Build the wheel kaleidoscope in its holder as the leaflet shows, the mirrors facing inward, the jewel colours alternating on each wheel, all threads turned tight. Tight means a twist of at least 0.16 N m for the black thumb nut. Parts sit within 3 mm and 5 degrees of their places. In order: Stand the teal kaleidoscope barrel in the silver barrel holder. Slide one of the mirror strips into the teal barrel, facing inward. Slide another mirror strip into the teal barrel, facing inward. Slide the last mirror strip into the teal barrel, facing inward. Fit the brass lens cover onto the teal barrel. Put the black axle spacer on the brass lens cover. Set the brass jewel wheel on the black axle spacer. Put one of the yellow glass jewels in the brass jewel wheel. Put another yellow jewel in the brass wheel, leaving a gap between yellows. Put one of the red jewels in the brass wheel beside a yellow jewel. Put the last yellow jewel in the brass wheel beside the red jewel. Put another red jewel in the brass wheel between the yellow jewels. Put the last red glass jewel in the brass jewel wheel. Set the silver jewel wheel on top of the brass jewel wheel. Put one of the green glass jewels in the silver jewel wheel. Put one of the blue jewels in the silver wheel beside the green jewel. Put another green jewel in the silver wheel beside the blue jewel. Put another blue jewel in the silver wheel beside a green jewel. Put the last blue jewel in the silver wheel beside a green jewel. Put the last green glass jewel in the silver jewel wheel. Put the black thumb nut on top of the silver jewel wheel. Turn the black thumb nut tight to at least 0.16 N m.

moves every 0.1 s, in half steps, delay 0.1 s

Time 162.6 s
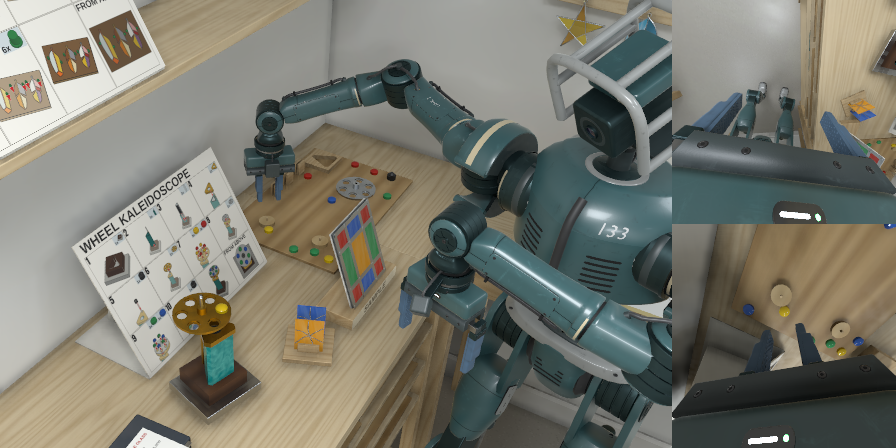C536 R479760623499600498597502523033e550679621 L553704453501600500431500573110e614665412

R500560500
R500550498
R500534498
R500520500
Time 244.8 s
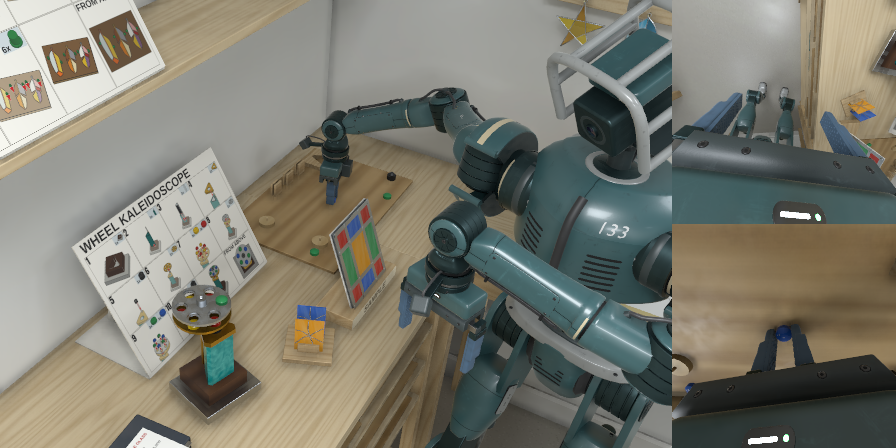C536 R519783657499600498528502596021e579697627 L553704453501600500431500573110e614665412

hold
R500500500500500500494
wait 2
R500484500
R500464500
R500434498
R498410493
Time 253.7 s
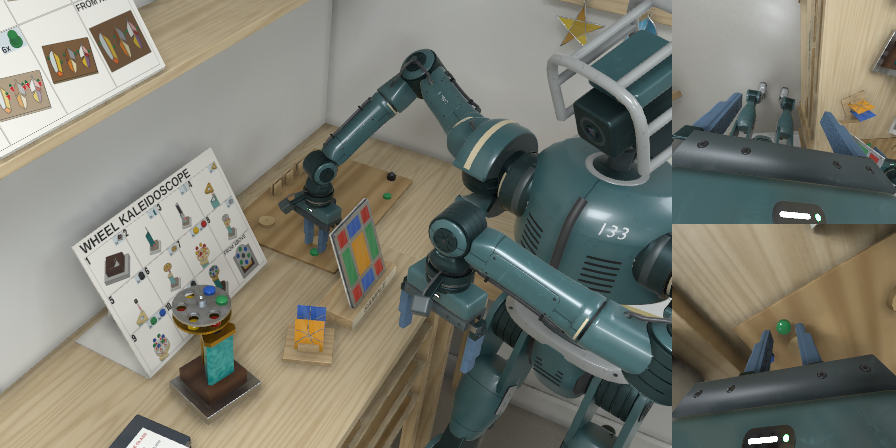C536 R508778603499600499431500572033e561675625 L553704453501600500431500573110e614665412

R500514500e494508499
Re496506499
R502502500
hold
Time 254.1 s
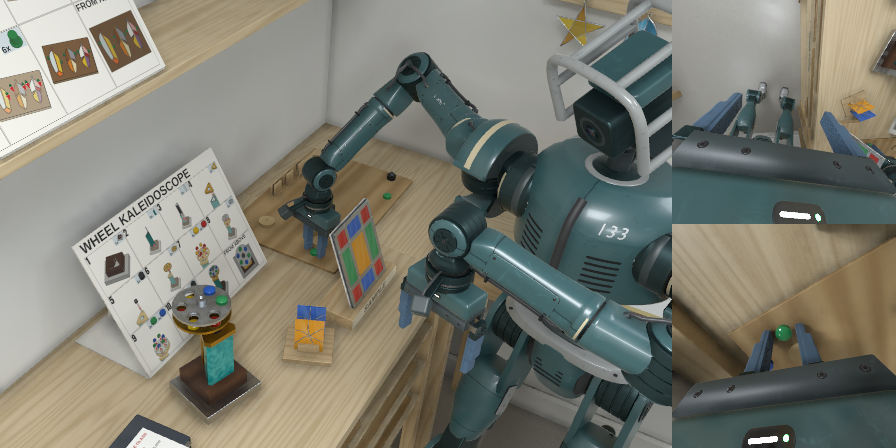C536 R508781603499600499431500572033e559676624 L553704453501600500431500573110e614665412

hold
R500500500500500500484
hold
hold
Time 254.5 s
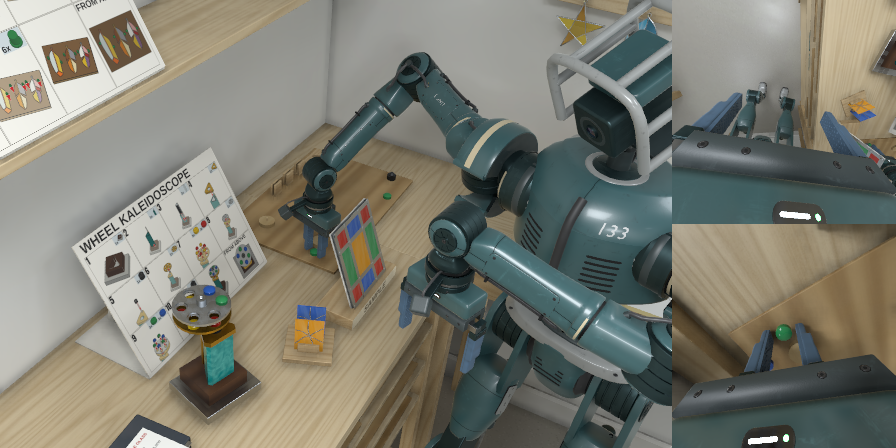C536 R508782603499600499431500572028e559676624 L553704453501600500431501573110e614665412

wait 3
R500500500500500500494
hold
hold
R500482500
R498460500
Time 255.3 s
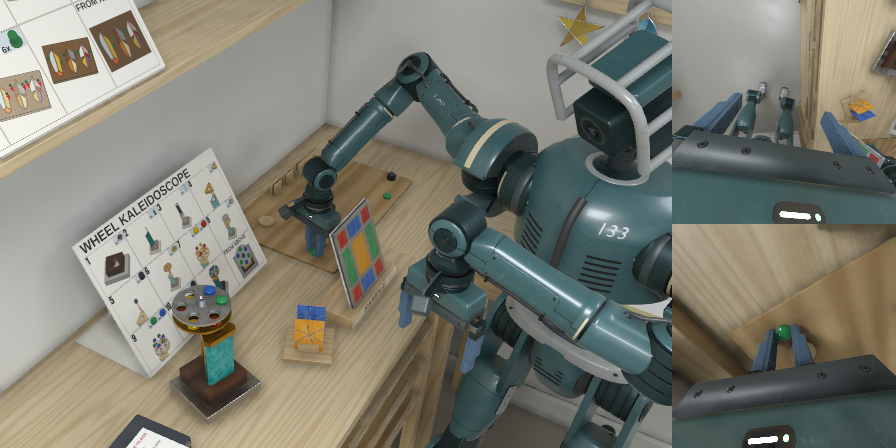C536 R508782603499600499431500572021e559676624 L553704453501600500431500573110e614665412

R500428498
R496402493e545478509
R481398468e522484503
R464406439e485494494
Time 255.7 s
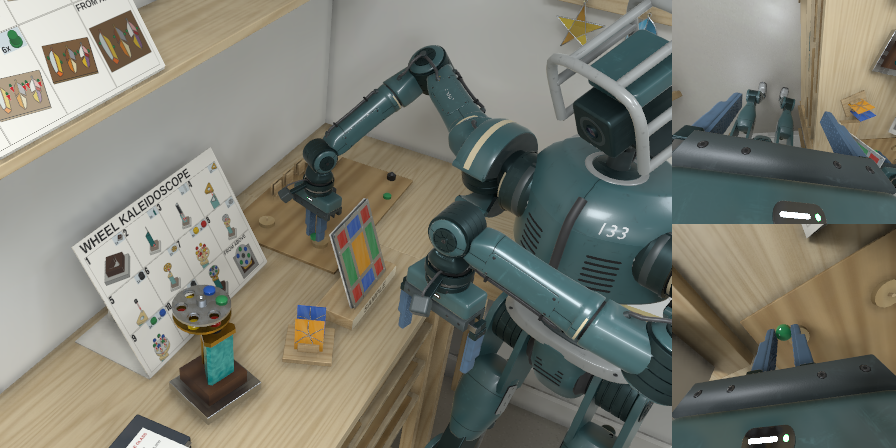C536 R507767603499600499431500572021e567672626 L553704453501600500431501573110e614665412

R450428418e453508488
R441442405
R437448398
R439452398
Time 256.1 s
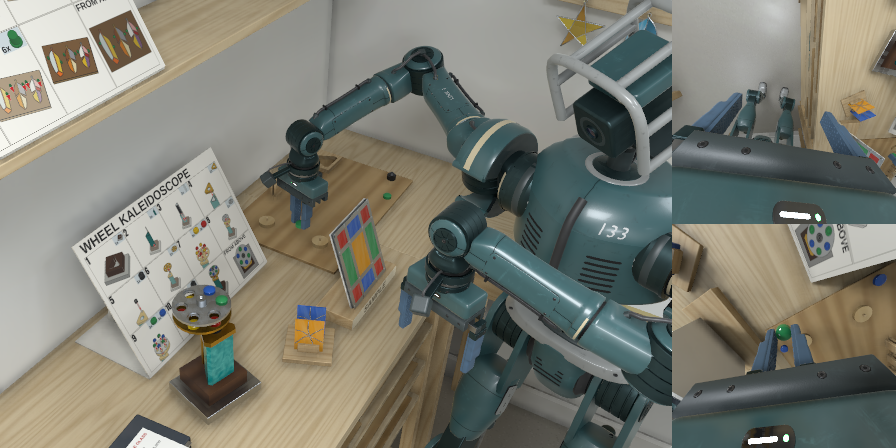C536 R497749586499600499430500572021e559673624 L553704453501600500431501573110e614665412

R438450400
R438448400
R438448400
R440450401
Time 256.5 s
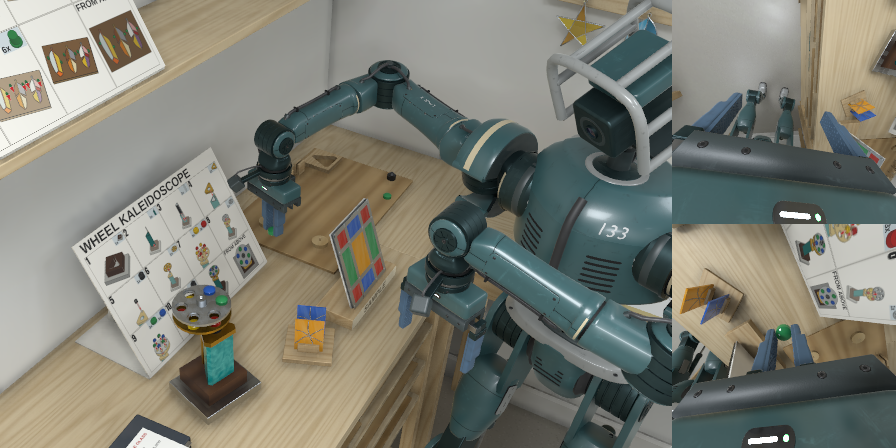C536 R484738564500600499430501572021e539678614 L553704453501600500431501573110e614665412

R440454401
R439458398
R435466395e426514393
R436476393
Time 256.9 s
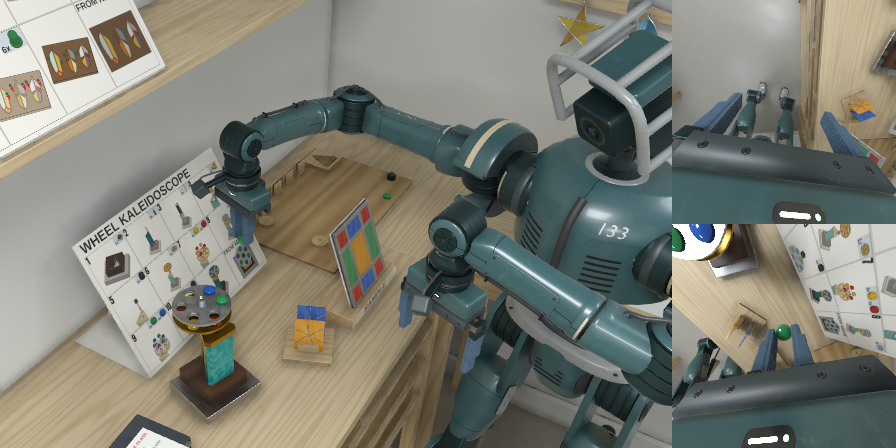C536 R470727542500600499430501572021e521685596 L553704453501600500431501573110e614665412

R435486395
R438498400
R448502413
R459504432
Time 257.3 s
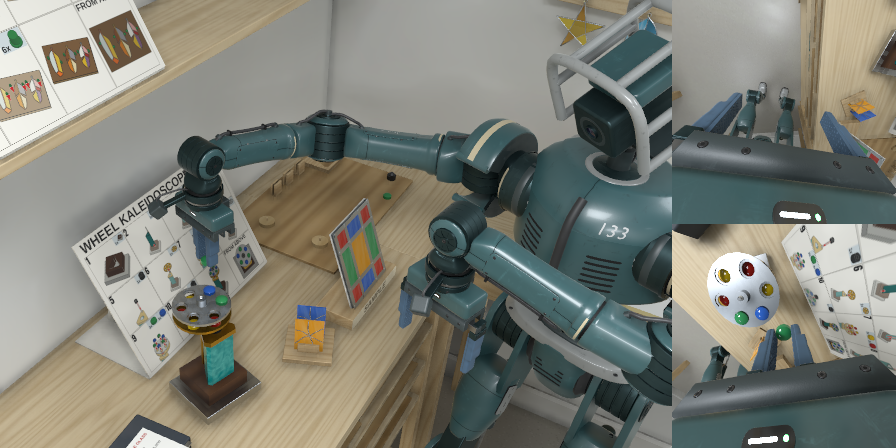C536 R456723519501600499430502571021e509686569 L553704453501600500431501573110e614665412

R473508460
R485514484
R493512496
hold
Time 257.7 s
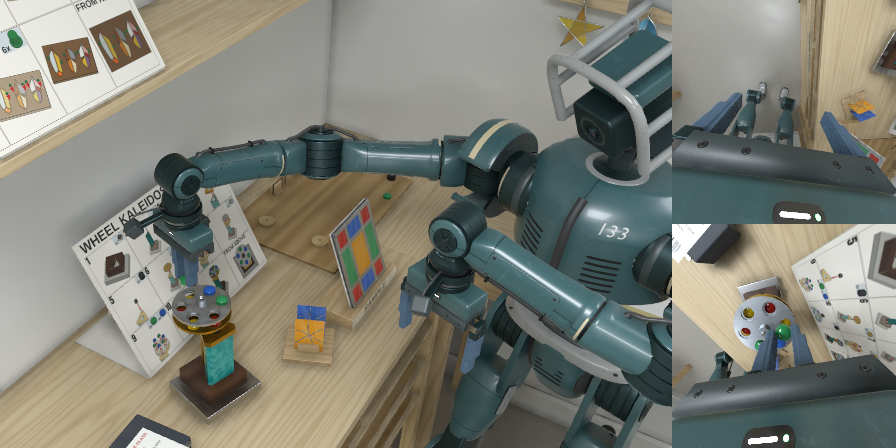C536 R450725509500600499430501571021e507685555 L553704453501600500431501573110e614665412

hold
hold
hold
R503512503
R505524505
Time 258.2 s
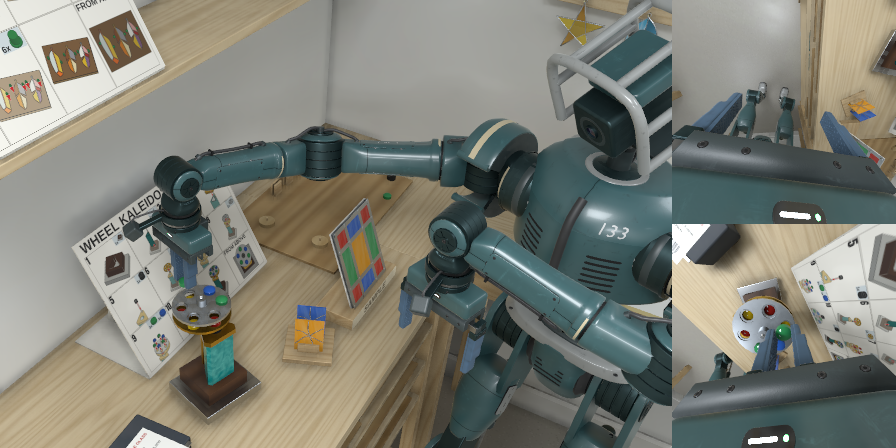C536 R449726509500600499430501571021e507686555 L553704453501600500431500573110e614665412

R504530507
R504528507
R505522503
R502514500
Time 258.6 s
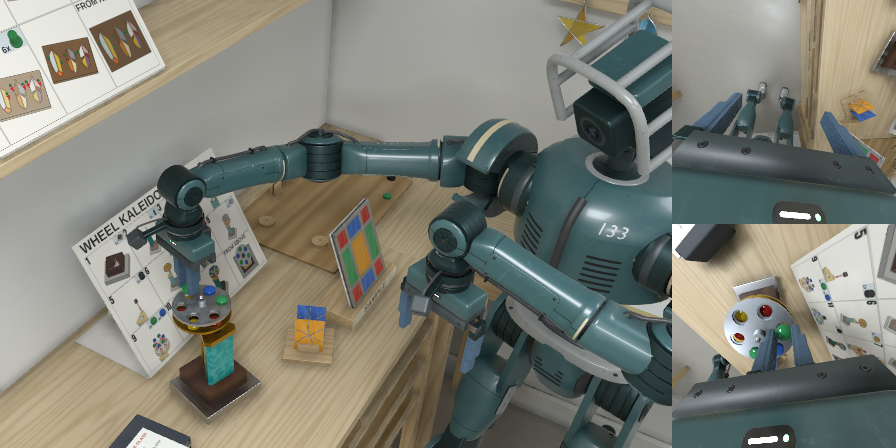C536 R450731511500600499430501571021e507688558 L553704453501600500431500573110e614665412

R500508500
hold
hold
hold
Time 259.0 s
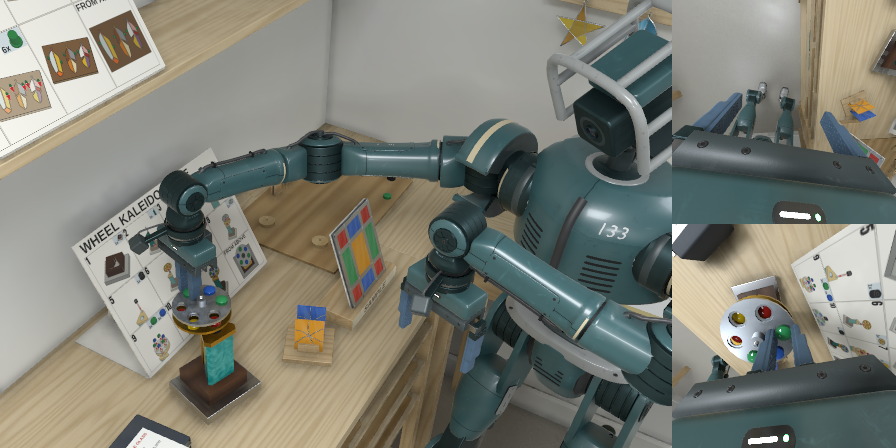C536 R451733511500600499430501571021e508689559 L553704453501600500431500573110e614665412

R500500500500500500510
R500500500500500500505
hold
hold
hold
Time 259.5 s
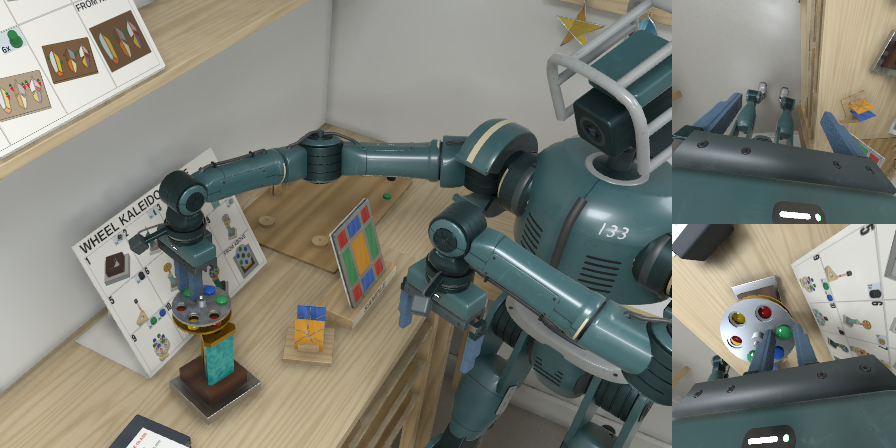C536 R451733511500600499430501571026e508689559 L553704453501600500431500573110e614665412

hold
R500490500
R500474500
R508466516500490500507
R520470544497472503500e505484561
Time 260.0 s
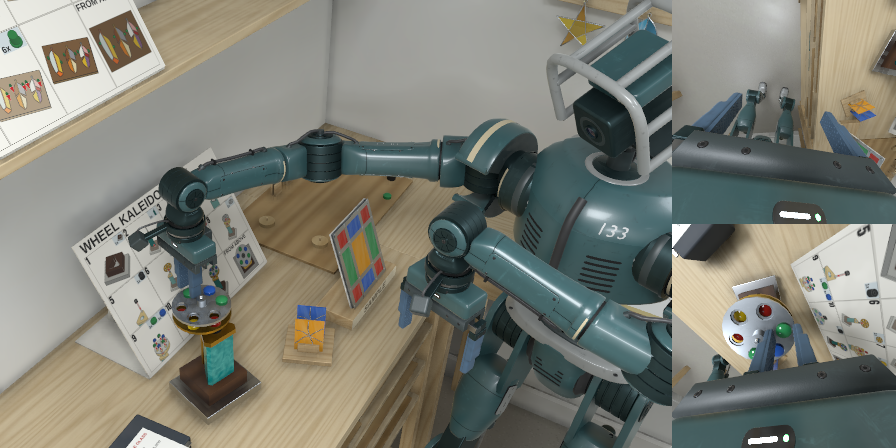C536 R451731511500600499430501571026e507688559 L553704453501600500431501573110e614665412

R531480574495452505500
R542494595493438504500
R547504602491432502500
R550508607489432501500
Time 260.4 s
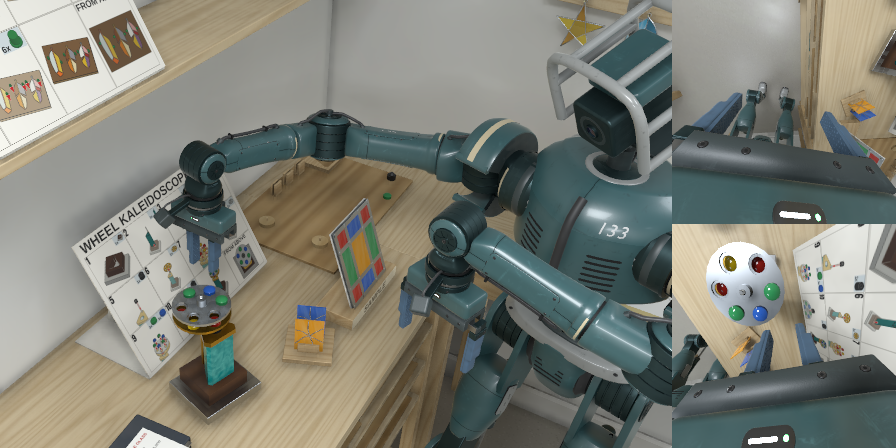C536 R457727525497600495411500545033e512687578 L553704453501600500431500573110e614665412

R551510608492440500500
R553512610496454499500
R555516611498464500500
R557522609500468500500e580472578
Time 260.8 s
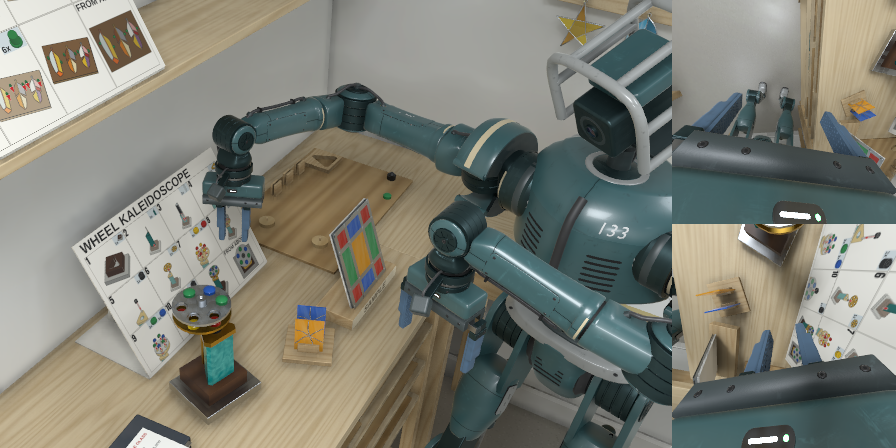C536 R469729549499599488400499502033e526683602 L553704453501600500431500573110e614665412

R559532603499474498500
R561544596491482496500
R563556588484488496500
R567564579483492496500e582488541
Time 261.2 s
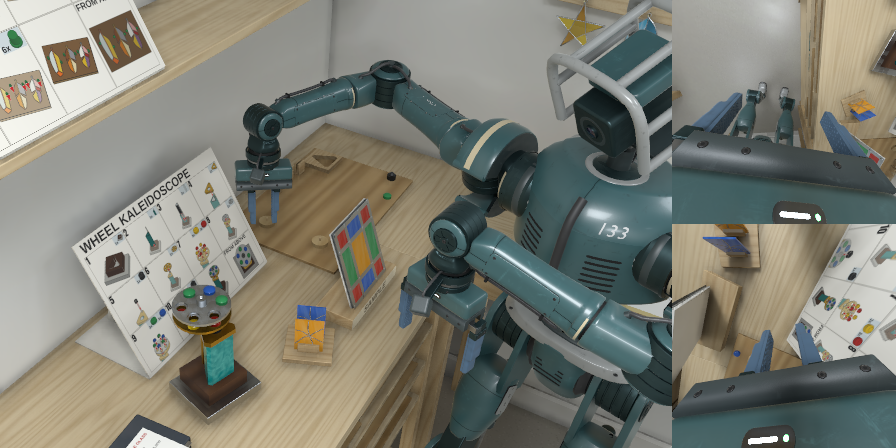C536 R482736571502599485401499483033e544677617 L553704453501600500431500573110e614665412

R571566571484494496500
R576566566486496497500
R583566562488496497500
R586564559490496498500
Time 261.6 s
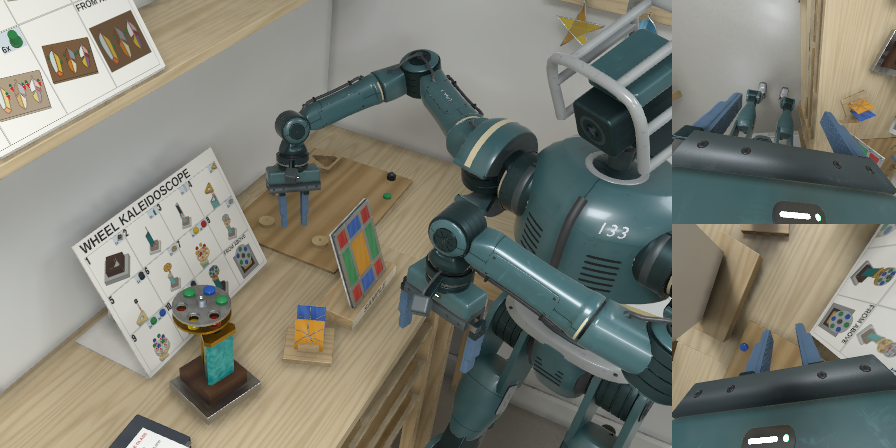C536 R498751587505596473402499479033e562674625 L553704453501600500431500573110e614665412

R587560555494498499500
R584554550495498497500e564508510
R570550540e552516507
R550548529496498499500e528518505
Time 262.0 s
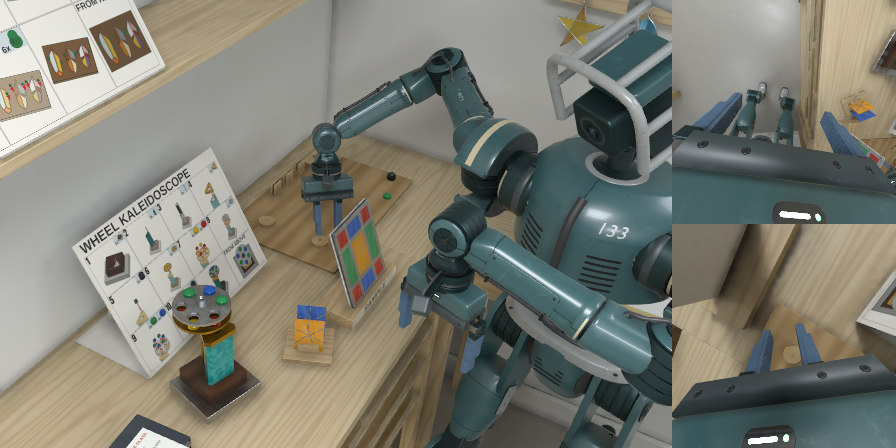C536 R517765599506594467403499477033e576675628 L553704453501600500431500573110e614665412

R531540518e510512502
R512532509e496508501
R501520502e492512500
hold
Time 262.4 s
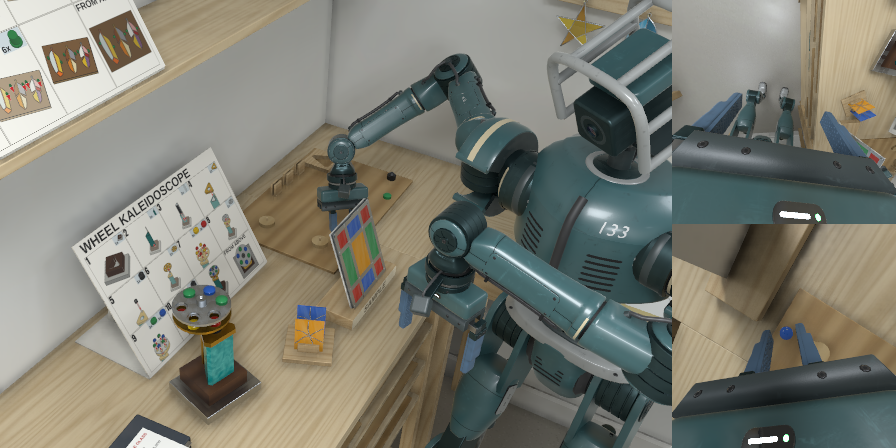C536 R524774604507594466403499476033e580678629 L553704453501600500431501573110e614665412

hold
hold
hold
hold
R500514498
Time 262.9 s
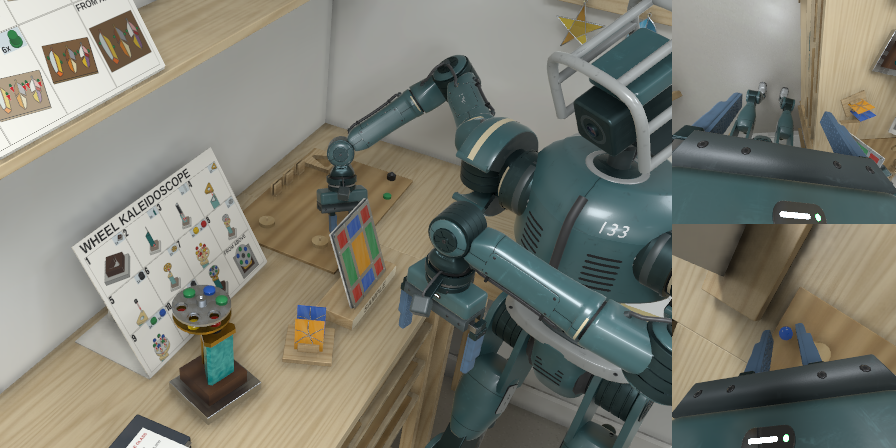C536 R524775604507594466403499476033e580678629 L553704453501600500431500573110e614665412

R500526498500498498500
R500526500
R500522500500500500500
R500514500
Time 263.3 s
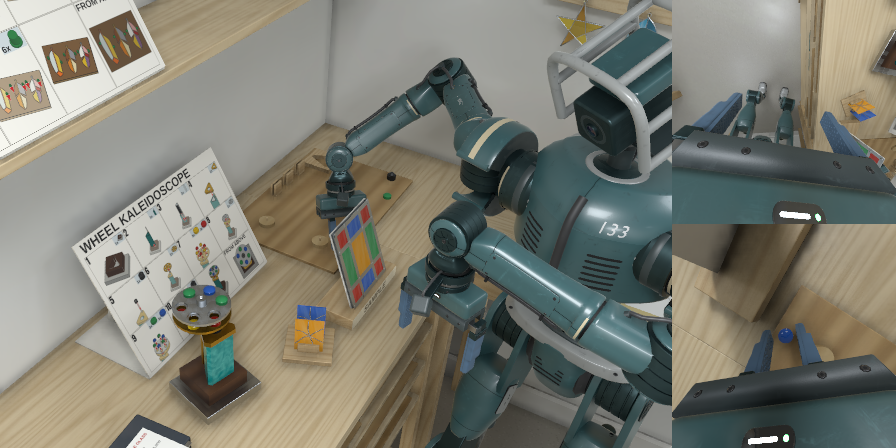C536 R524779603508594466403500475033e577680629 L553704453501600500431500573110e614664412

R500508500
hold
hold
R500500500500500500484
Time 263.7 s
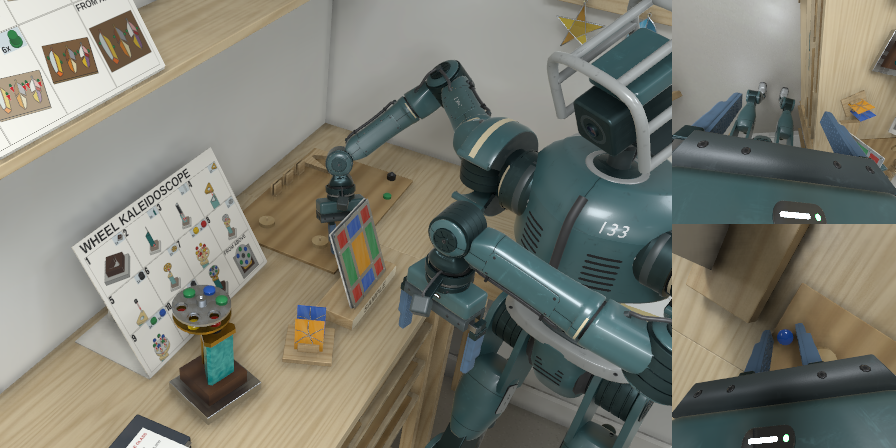C536 R524781603508594466403499476033e577681628 L553704453501600500431500573110e614664412

hold
hold
hold
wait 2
R500484500500500500494
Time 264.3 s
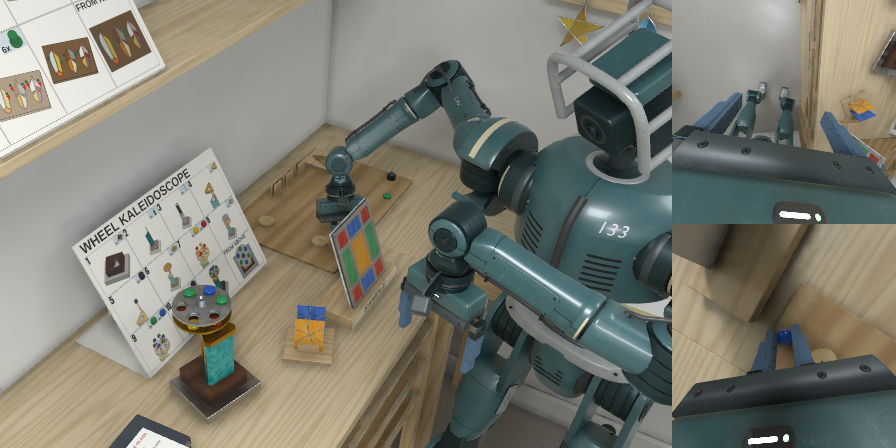C536 R524781603508594466403499476021e577681628 L553704453501600500431500573110e614665412

R497466497
R475454484
R446446468
R424446456
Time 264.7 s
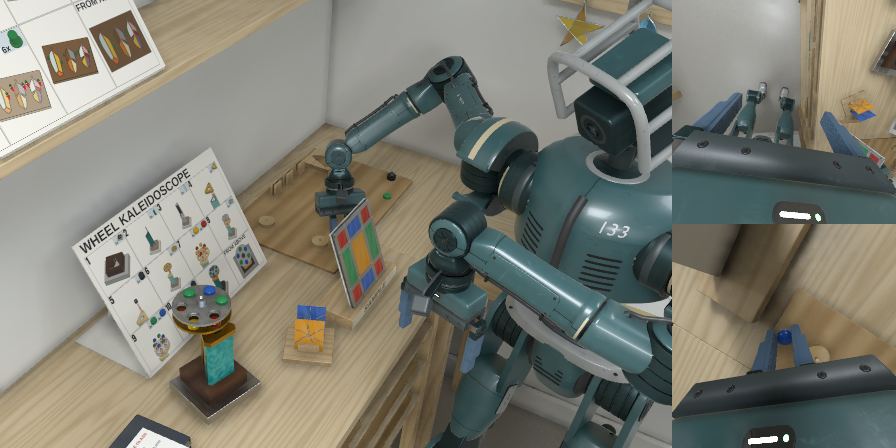C536 R522775602508594466403499476021e577679628 L553704453501600500431500573110e614665412

R412450449
R406452446
R406452446
R409452442
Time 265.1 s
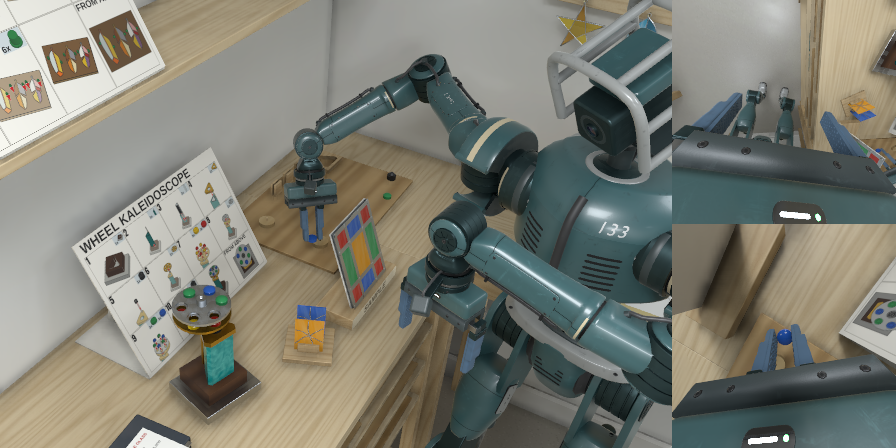C536 R504763592508594466403500475021e563678626 L553704453501600500431501573110e614664412

R410450438
R418448432e430516466
R428448424
R438446417
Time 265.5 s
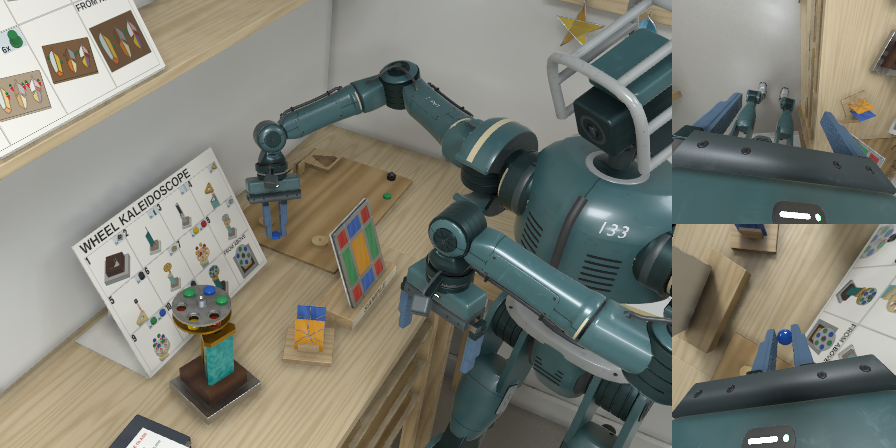C536 R484751578509594466403500475021e547680619 L553704453501600500431501573110e614665412

R446444410
R449446407
R451448407
R456450403
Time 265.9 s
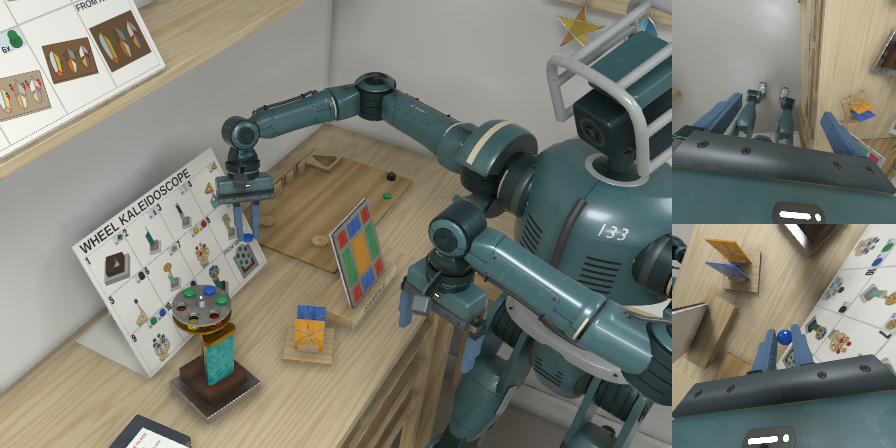C536 R471739559509594466403500475021e533683610 L553704453501600500431501573110e614665412

R464456396
R478464389e450498438
R489472386e456494437
R498478384e460496436
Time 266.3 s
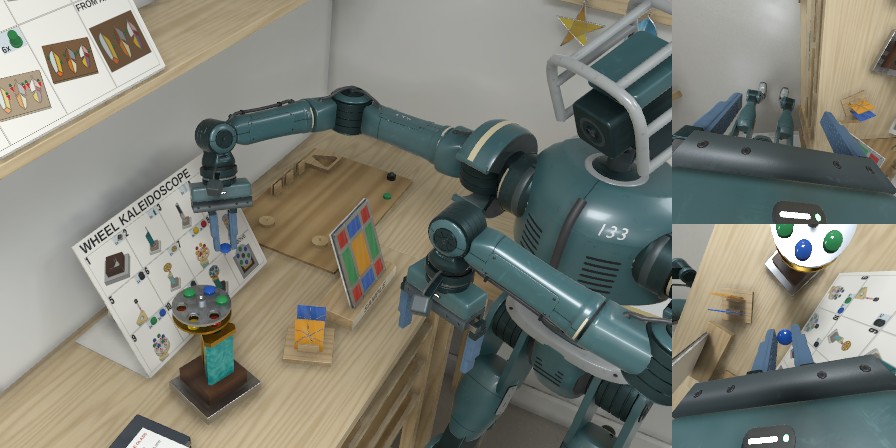C536 R464729536509594466403500475021e521684595 L553704453501600500431501573110e614665412

R504484384e463498433
R505486388e468496430
R506486394e473496427
R506488411e481496437
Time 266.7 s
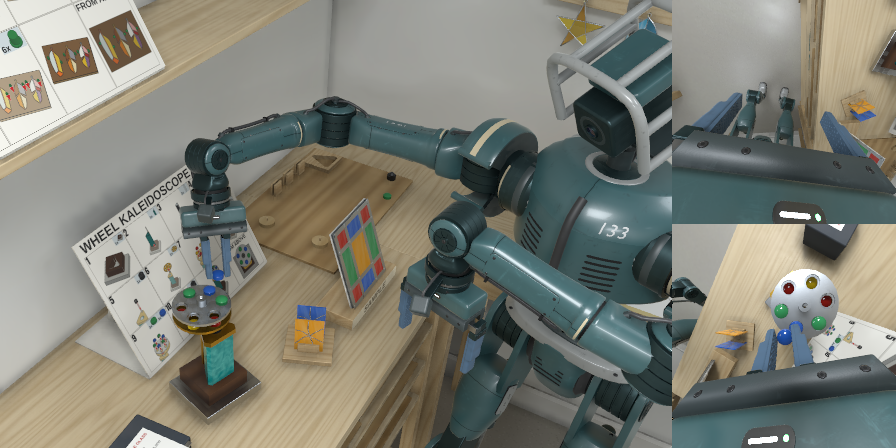C536 R464725511509594466403500475021e512683580 L553704453501600500431501573110e614665412

R502492433e486494449
R500502459
R500510482
R501510496
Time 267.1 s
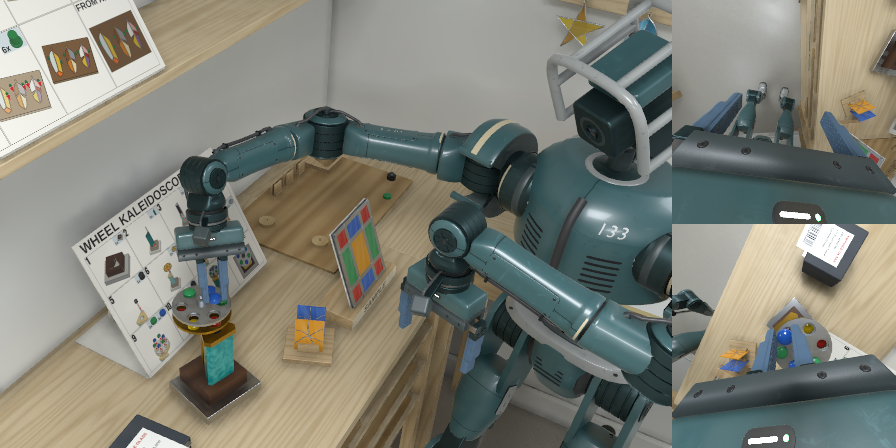C536 R464723495509594466403500475021e509682568 L553704453501600500431500573110e614665412

hold
hold
hold
hold
R499512504
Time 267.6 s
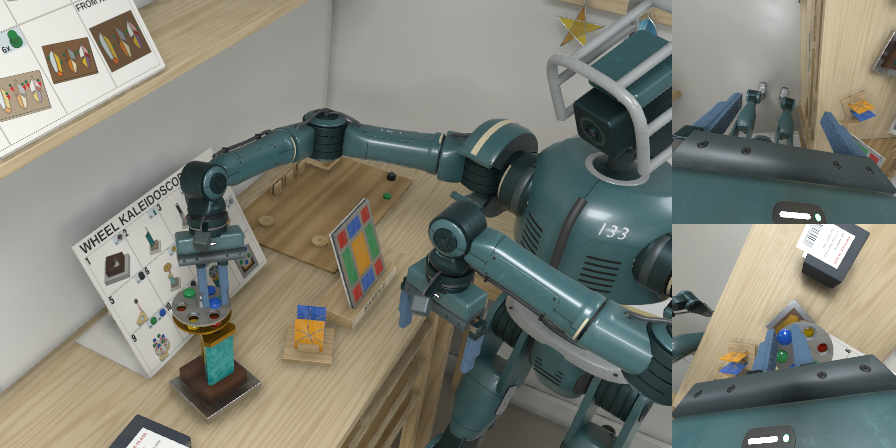C536 R464725495509594466403500475021e509682568 L553704453501600500431500573110e614665412

R496524507
R496530509
R496528507
R499522504
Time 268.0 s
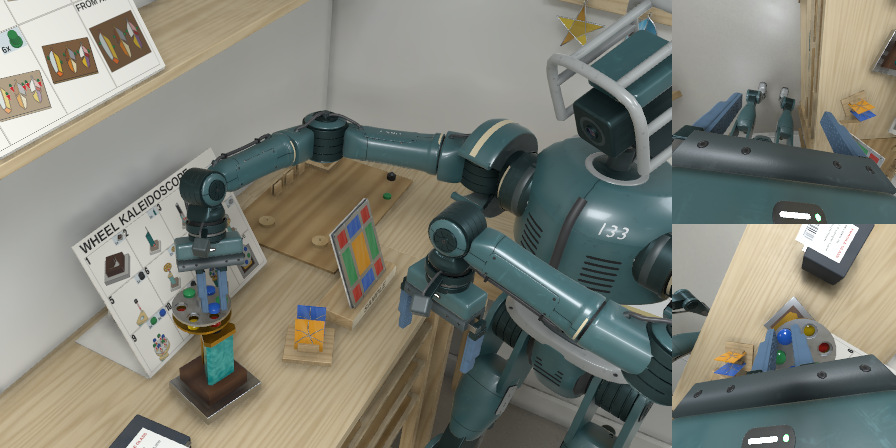C536 R464730496509594466403500475021e509684569 L553704453501600500431500573110e614665412

R500514502
hold
R500502500
hold
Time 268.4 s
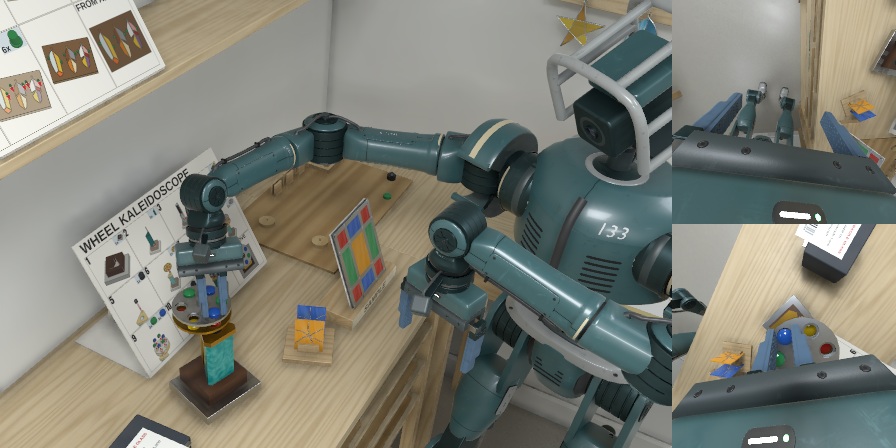C536 R464732497509594466403500475021e509685570 L553704453501600500431500573110e614665412

hold
R500502500500502500510
R500500500500502500505
R500500500
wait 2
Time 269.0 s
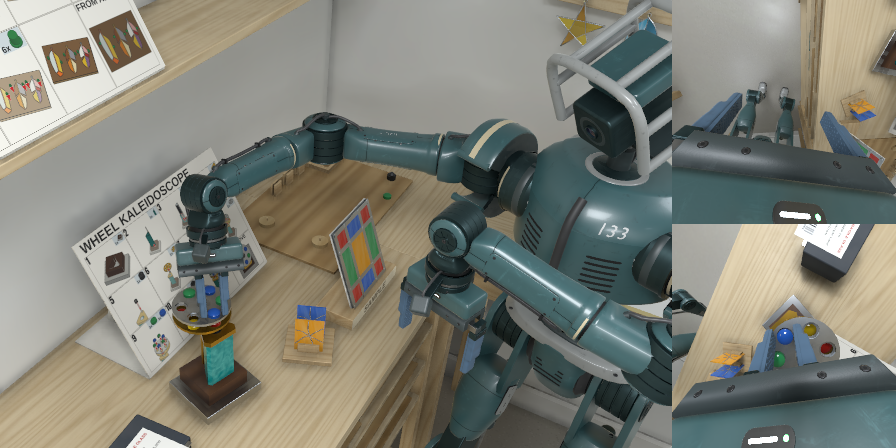C536 R463732497509594466403500476026e509685570 L553704453501600500431500573110e614665412

hold
R500490500
R500474500
R504458516500502502507
R513446547498508501500
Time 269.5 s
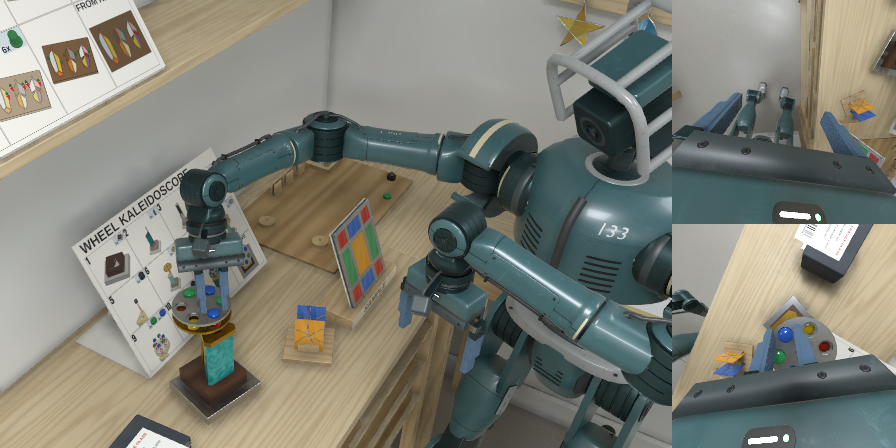C536 R464729497509594466403500476027e509685570 L553704453501600500431500573110e614665412

R522456578496514499500
R528486602496518499500
R529508614498520500500
R531514617499520498500
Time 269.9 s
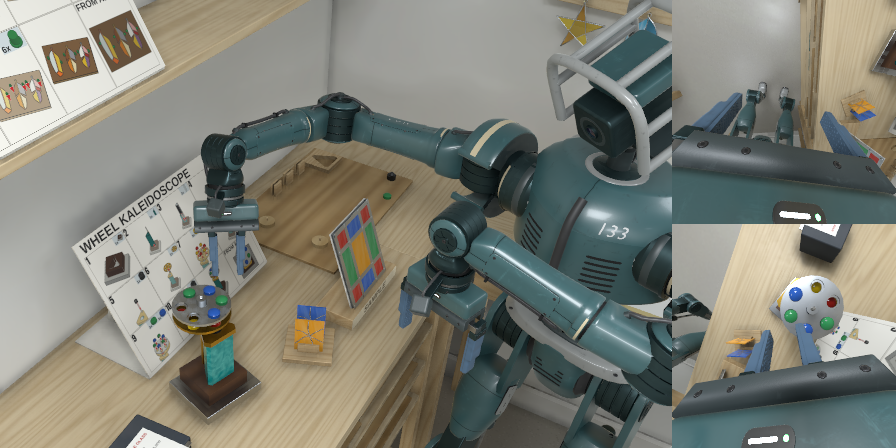C536 R469723515504593463401499487033e515683586 L553704453501600500431500573110e614665412

R531516617497522497500
R531518617498526500500
R529518616498528500500e585496581
R529520616498528500500e586500569
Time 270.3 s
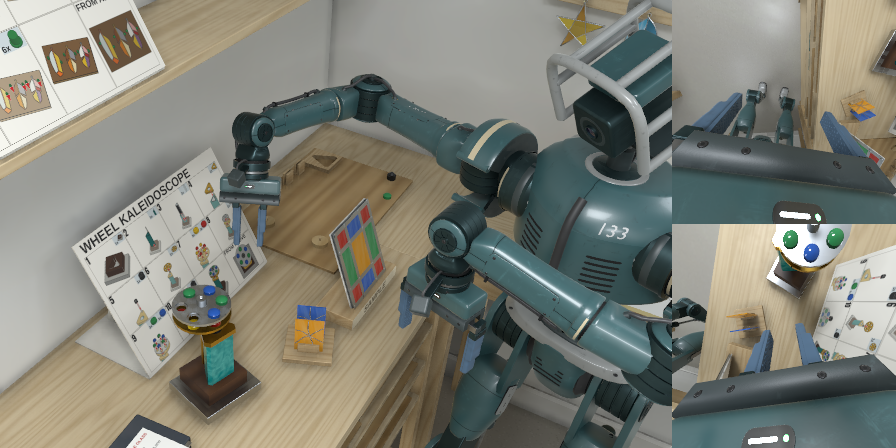C536 R476726541497592461400499506033e532682608 L553704453501600500431500573110e614665412

R524524617500532500500e588500559
R518532618500536500500
R512540616498544500500
R509546614496554501500
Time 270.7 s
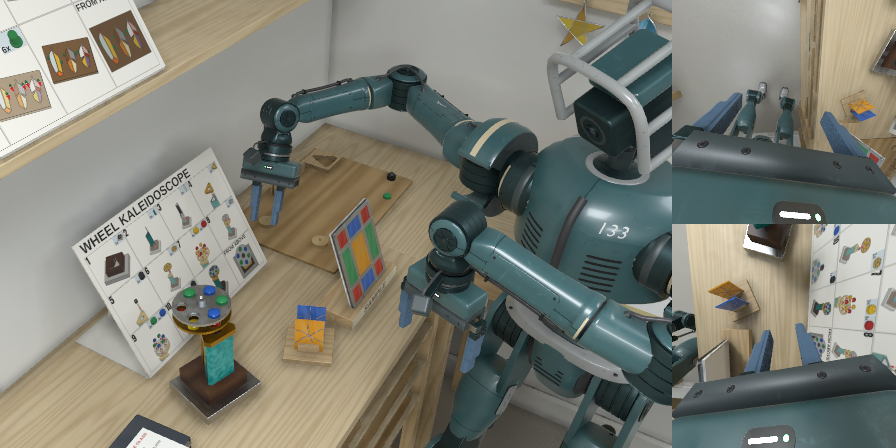C536 R481733567487591462405500532033e552682622 L553704453501600500431500573110e614665412

R503550614496562501500
R499552613498562501500e564504518
R491556611497560503500
R480562606497556503500
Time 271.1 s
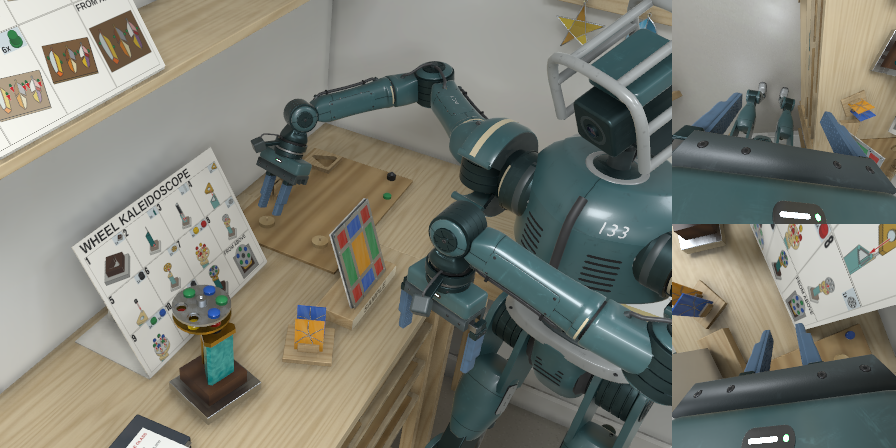C536 R482744592470590469429501571033e568682627 L553704453501600500431500573110e614665412

R462564596500542502500
R446568585500522502500
R435568570e435540482
R429564561502502500500e424544473
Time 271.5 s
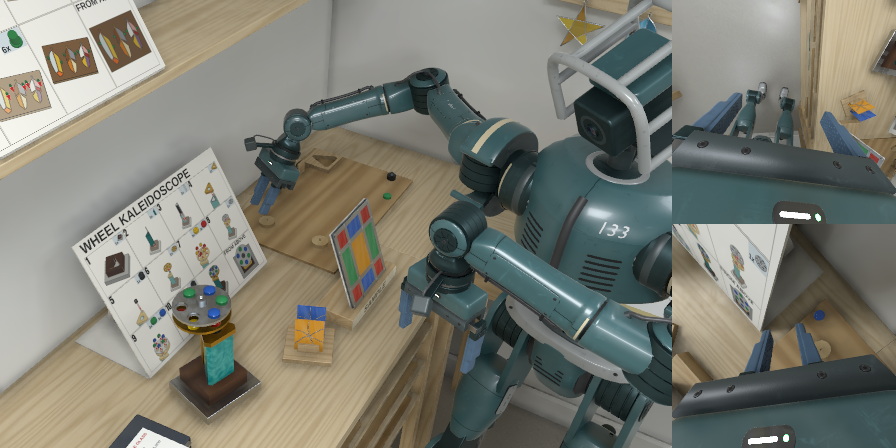C536 R473759613461589476450502587033e566685627 L553704453500600500431500573110e614665412

R437558546502502500500
R453550532502502500500
R470538519
R485526509
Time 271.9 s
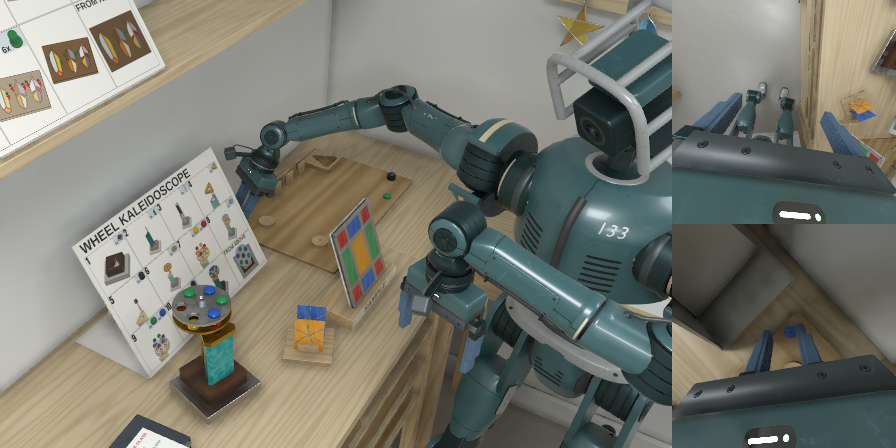C536 R461772622461589477452501588033e551694620 L553704453501600500431500573110e614665412

R495516503
R498508500
hold
hold
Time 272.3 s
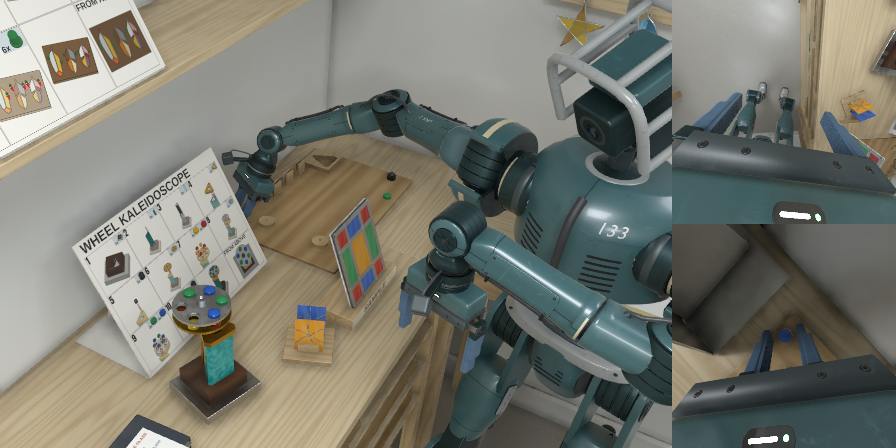C536 R460775623461589477452501588033e548695618 L553704453501600500431500573110e614665412

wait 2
R500502498
R500506498
R500508500
R500510500
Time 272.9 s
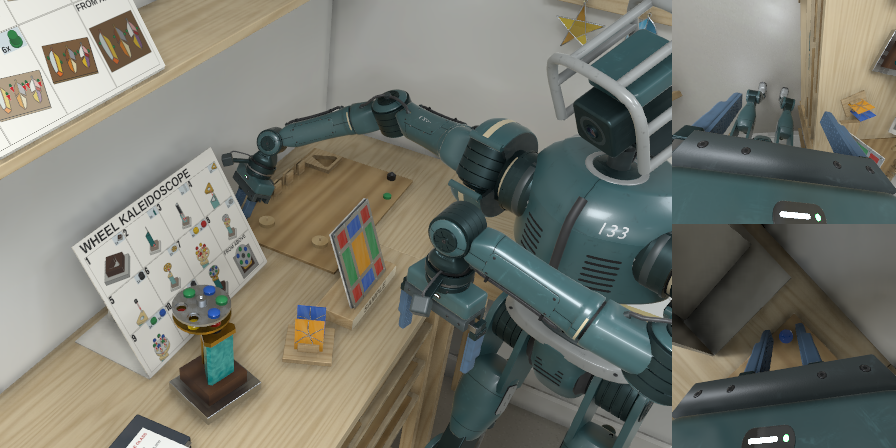C536 R460776622461589477452501588033e547696618 L553704453501600500431500573110e614665412

R500512500
R500512498
R500510498
R500510500
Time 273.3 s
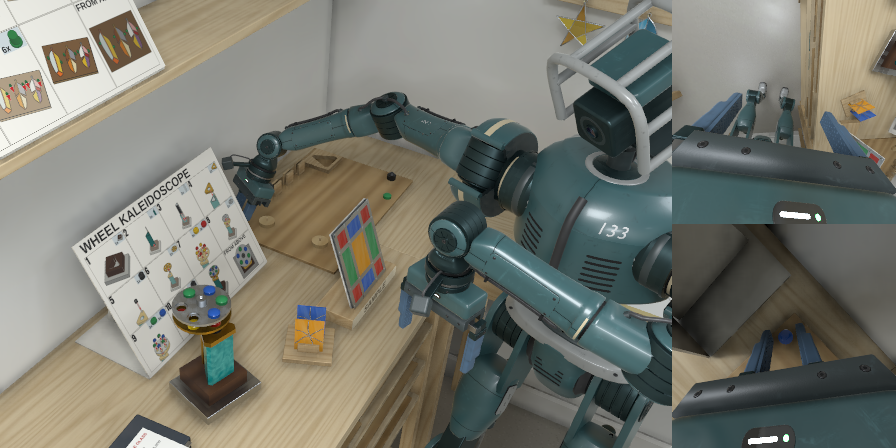C536 R460779622461589477452501588033e547697618 L553704453501600500431500573110e614665412

R500510500
R500510500
R500508500
R500506500498500500500
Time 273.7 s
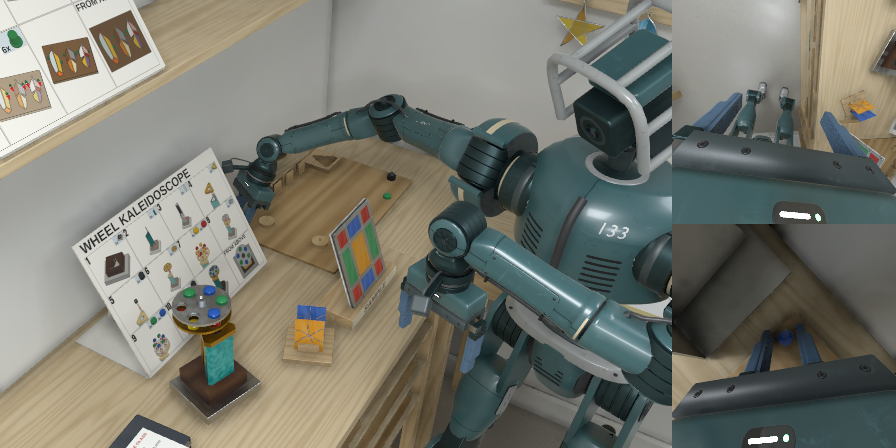C536 R460781622461589477452501587033e546698617 L553704453501600500431500573110e614665412

hold
hold
hold
R500500500500500500484
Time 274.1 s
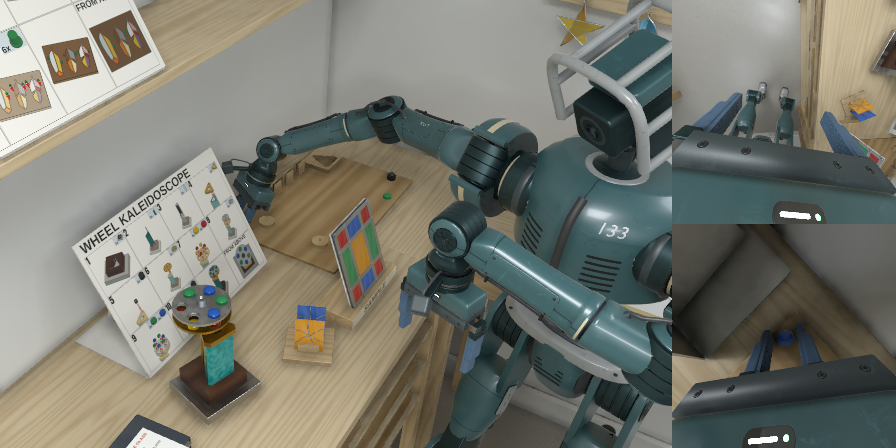C536 R460781622461589476452502587033e546699617 L553704453501600500431500573110e614665412

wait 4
R500500500500500500494
hold
hold
R500484500
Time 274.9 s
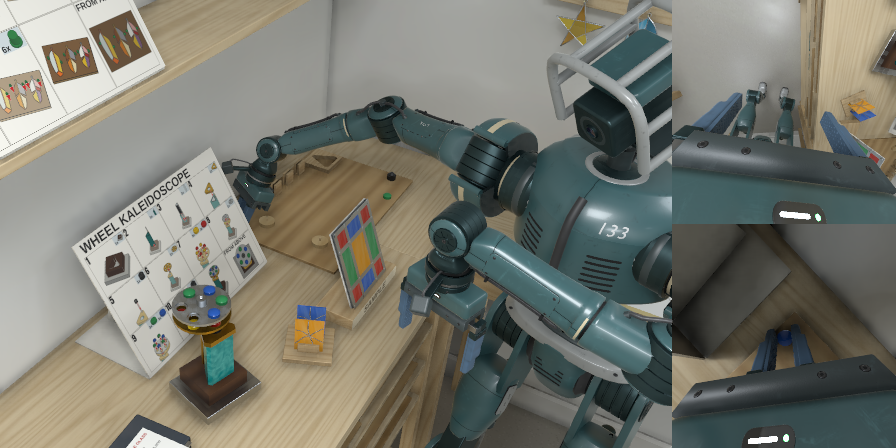C536 R460782622461589476452502587021e546699617 L553704453501600500431500573110e614665412

R502466499
R510440492
R518420484
R539420467500508500500
